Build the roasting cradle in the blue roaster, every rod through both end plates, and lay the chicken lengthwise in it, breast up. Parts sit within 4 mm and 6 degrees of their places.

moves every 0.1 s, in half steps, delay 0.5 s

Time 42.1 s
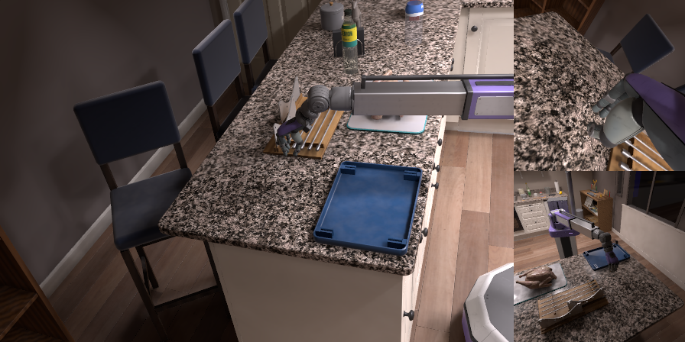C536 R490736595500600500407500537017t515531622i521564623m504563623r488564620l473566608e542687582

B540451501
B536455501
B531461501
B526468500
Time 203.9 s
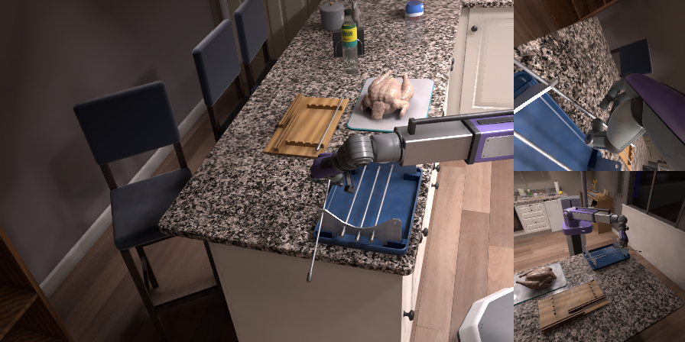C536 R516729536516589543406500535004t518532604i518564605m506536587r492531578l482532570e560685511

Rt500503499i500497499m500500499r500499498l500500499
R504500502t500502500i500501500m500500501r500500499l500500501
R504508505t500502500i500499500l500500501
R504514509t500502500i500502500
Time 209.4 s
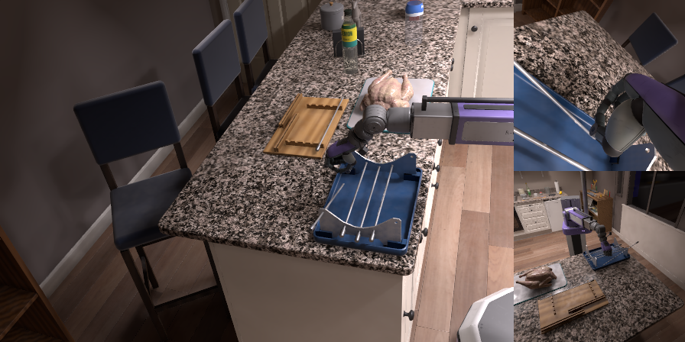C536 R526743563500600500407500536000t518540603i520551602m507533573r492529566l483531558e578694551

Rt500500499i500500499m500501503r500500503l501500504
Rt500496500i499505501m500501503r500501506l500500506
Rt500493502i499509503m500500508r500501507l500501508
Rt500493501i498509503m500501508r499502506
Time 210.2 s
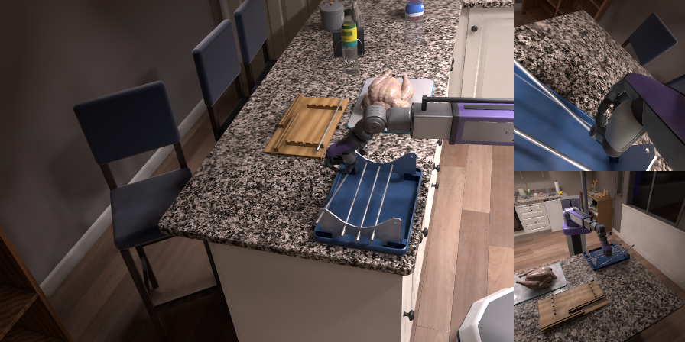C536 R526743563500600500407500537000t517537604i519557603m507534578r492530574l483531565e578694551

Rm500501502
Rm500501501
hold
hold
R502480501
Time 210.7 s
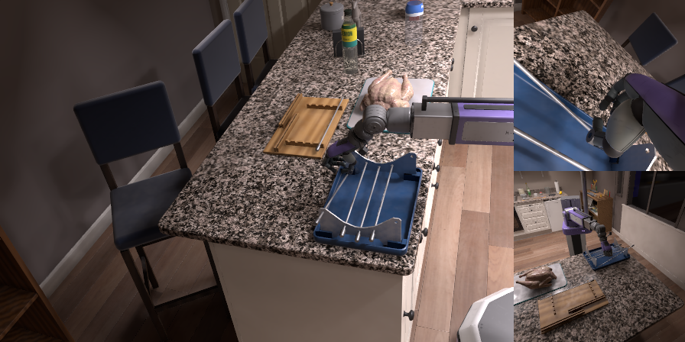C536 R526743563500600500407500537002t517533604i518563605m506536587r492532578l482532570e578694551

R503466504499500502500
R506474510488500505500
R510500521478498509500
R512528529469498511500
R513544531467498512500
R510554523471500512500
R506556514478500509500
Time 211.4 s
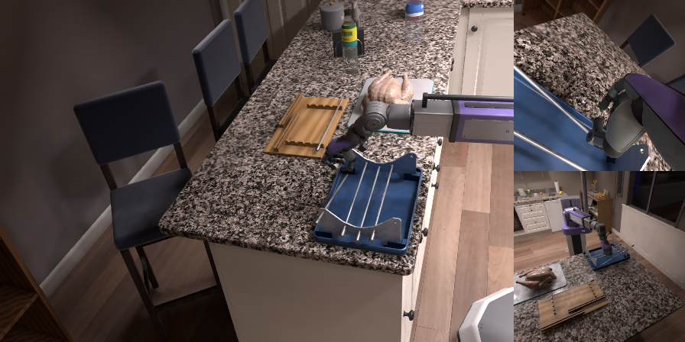C536 R526739563499600499407500537002t517533604i518563605m506536587r492532578l482532570e578691551

R500550500488500505500
R499544493
R500526491
hold
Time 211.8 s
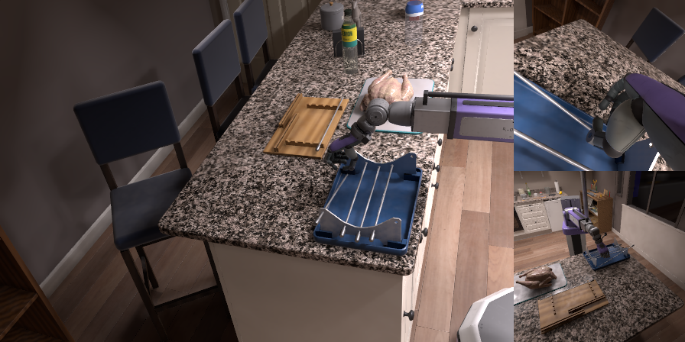C536 R528746568492597477406500535002t517533604i518563605m506536587r492532578l482532570e583698565

hold
hold
R503506499
R502514496
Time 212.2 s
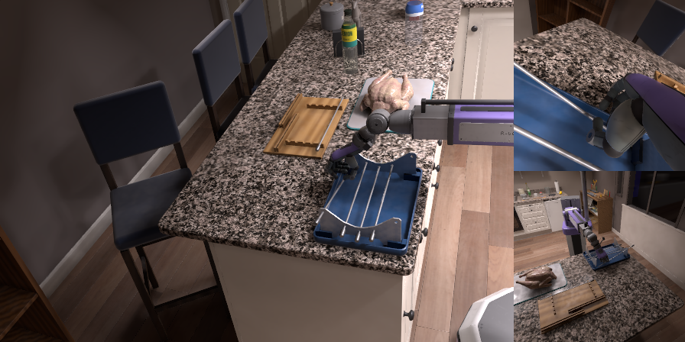C536 R528754567490596472406500535002t517533604i518563605m506536587r492532578l482532570e584705566

R501518494
R498516495
R499510497
hold
hold
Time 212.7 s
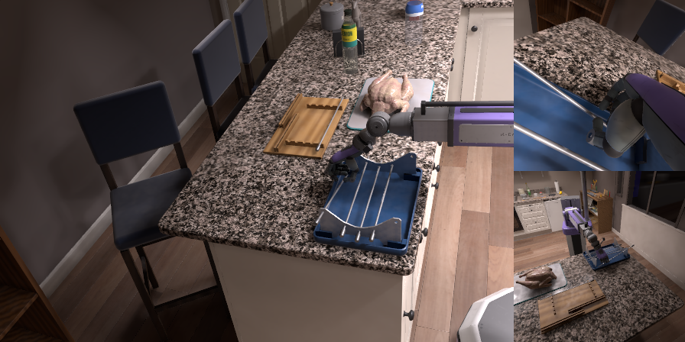C536 R528756567490596472406500535002t517533604i518563605m506536587r492532578l482532570e584707566

Rt500502500i500498499
Rt500505500i501495499
hold
Ri500495499
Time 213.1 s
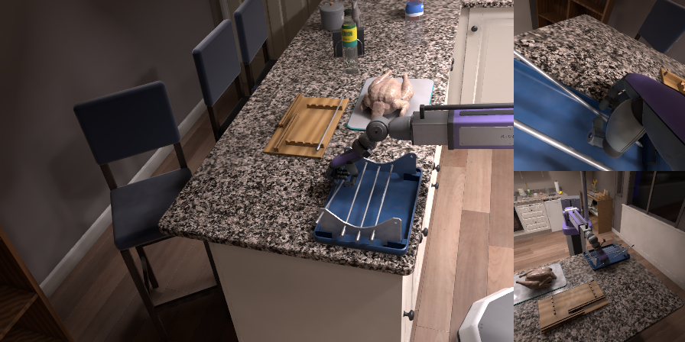C536 R527759566490596472406500535002t517533604i518563605m506536587r492532578l482532570e583710565

Ri500495499
Rt500501500i501495499
Rt500502500
Rt500499499i500499499
Rt500502498i500498498m500500498r500499498l501499499
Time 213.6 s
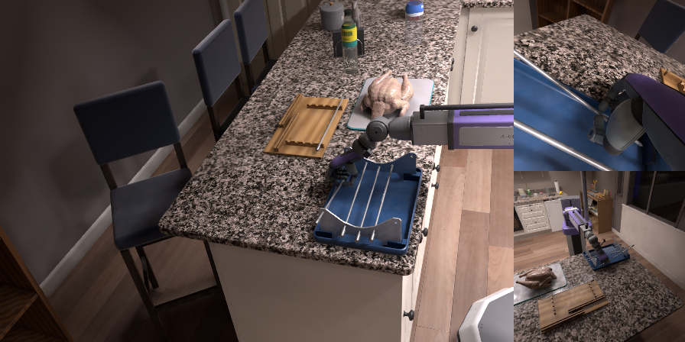C536 R527759566490596472406500535000t517537604i519558604m506536587r492532578l482532570e583710565

Ri501497498m500498496r500499496l501499496
Rt501504498m500498496l502499496
Ri501497499m500498496r500499496l502499496
Rm500498496r500499496l501499496
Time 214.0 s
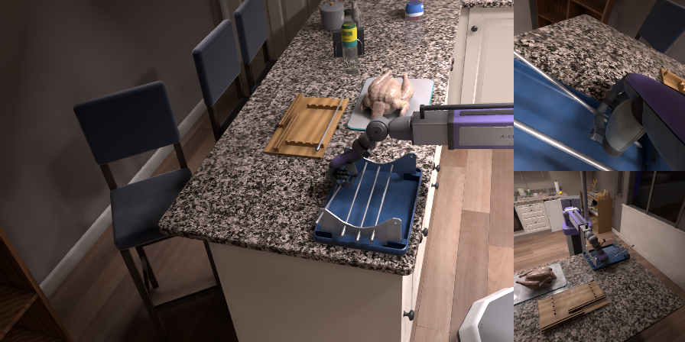C536 R527759566490596472406500535000t517538604i520554603m506536587r492532578l482532570e583710565

Rt500504498m500499496r500499496l501499496
Ri500497498m501499496r500499496
Rm501499496r500499496l501500498
hold
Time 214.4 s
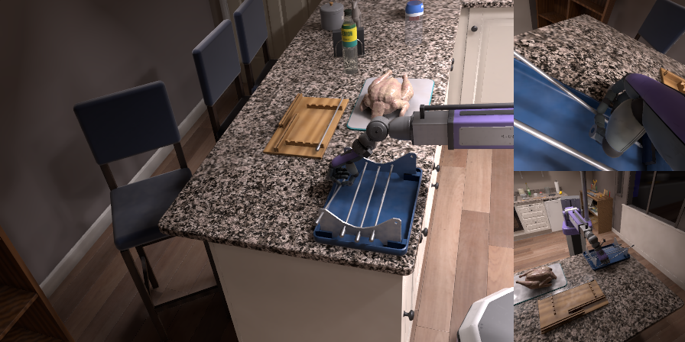C536 R527759566490596472406500535000t518539603i520553602m506534583r492531575l483531566e583710565

Rm500500497r500499496l500501499
hold
hold
R500488491503502499500t501504498m500500498r500500498l501500500
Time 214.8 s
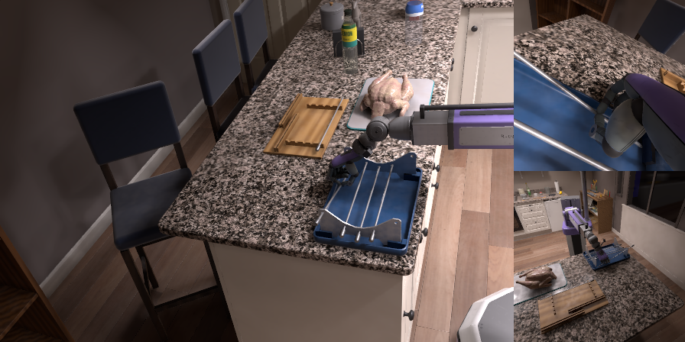C536 R527759566490596472407500535000t518539603i520553602m507533578r492529571l484530562e583710565

R497476480508502497500
R494464477512502495500
R495460479514500494500
R498458490517500493500
R502458496522500493500
R504456502522500491500
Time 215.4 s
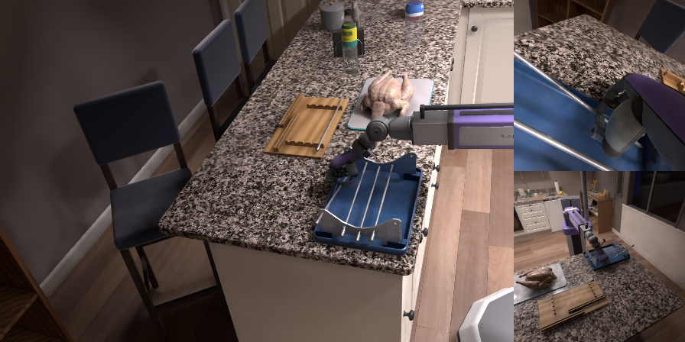C536 R527758566490596473407500536000t518539604i520553602m507532574r492528567l483531559e583709564

R504458502522500491500
R503466506520500492500
R504476509514500494500
R505486507
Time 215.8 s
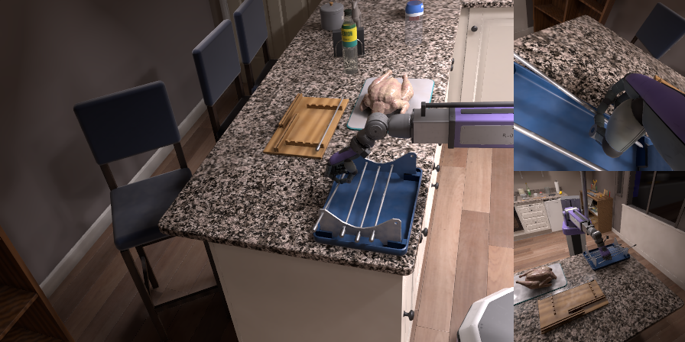C536 R526752562493598482407500536000t518539604i520553602m507532573r492528567l484531559e581702557

R503492504
hold
hold
R504500505
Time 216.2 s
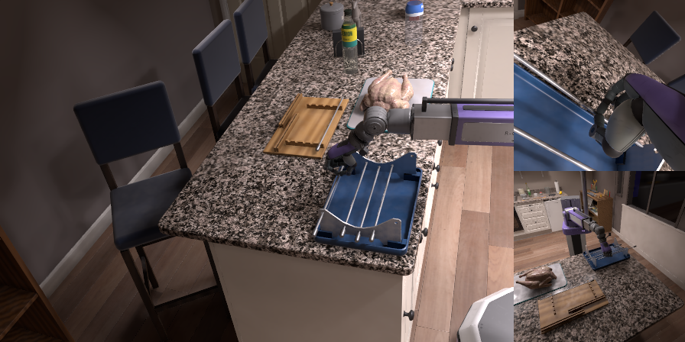C536 R526744563499600497407500537000t518539604i520553602m507532573r492528567l484531559e579695552

R505500507
R509500518
R513498527
R515498532
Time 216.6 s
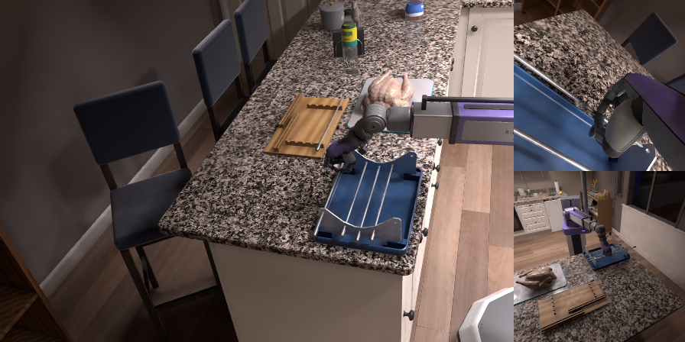C536 R527743564500600500407500537000t518539604i520553602m507532573r492528567l484531559e578694552

R515496532499500502500
R510498521
R506498510
hold
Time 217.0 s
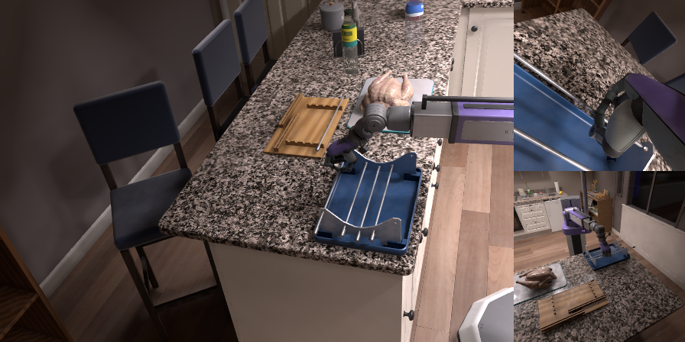C536 R528743566500600500407500537000t518539604i520553602m507532573r492528567l484531559e579694553

hold
R507498513503500499500
R511498522505500498500
R514498530506500497500
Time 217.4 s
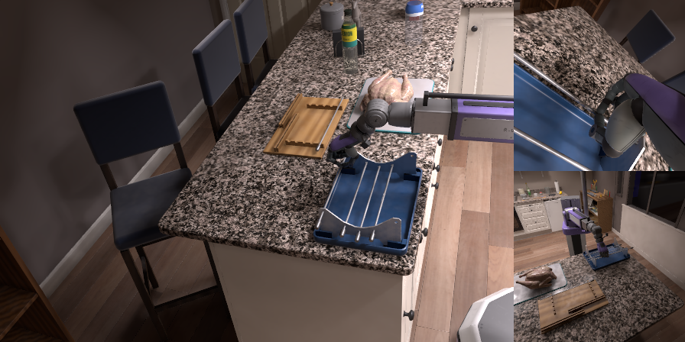C536 R529743571500600499407500536000t518539604i520553602m507532573r492528567l484531559e581694558

R513498527506500497500
R509496518505500498500
Ri500498499
Rt500501499i500499500r500500499
Rt500499500i500501500r500500501
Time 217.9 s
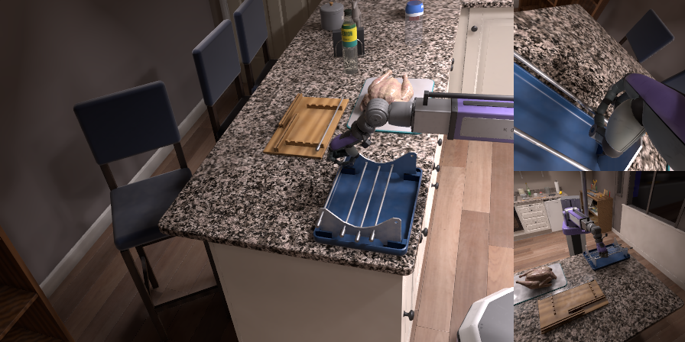C536 R530743573500600501407500537000t518539604i520553602m507532573r492528567l484531559e582694559

Rr499500500
Rt500498500i500501500r500500499
Rt500496501i499506501m500501506r500500503l499500505
Rt500493500i499509502m499502509
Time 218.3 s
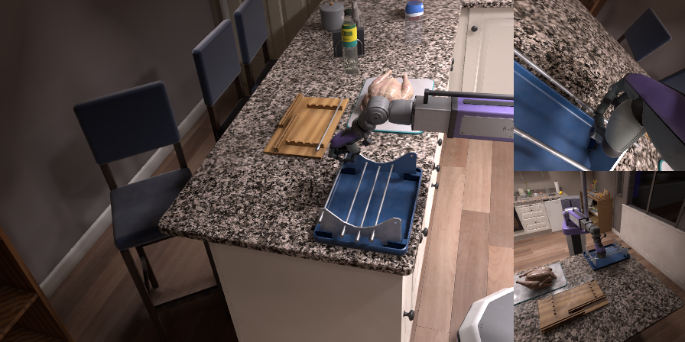C536 R532743577502600504407500536000t518539604i520553602m507532573r492528567l484531559e582694561

Ri499508502m499503509r499500503
Rt500498500i499504501m499503508r499501503l500502507
Rt500501500r499501503
Rr500501503
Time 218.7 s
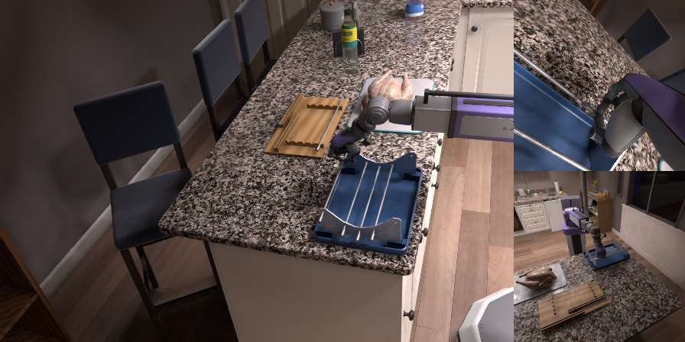C536 R532743577502600504407500536000t518538604i520554602m507532573r492528568l484531559e582694561

Rm500500502r500501502
Rm500500501r500501502l500501502
hold
Rr500501501l500500502
